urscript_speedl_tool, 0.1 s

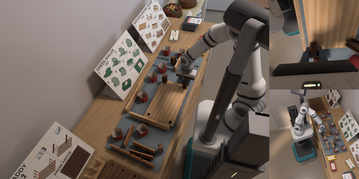R 186 957 750, 0 100 0, -89 0 45, 28. Base. Camera 1033, -12 79 61, 99 15 0

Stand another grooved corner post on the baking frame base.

speedl(in_tool([0.000, 0.000, 0.000, 0.00, 0.00, 0.00]), a=5)
rq_move(156)
set_base([0.000, 0.000, 0.00])
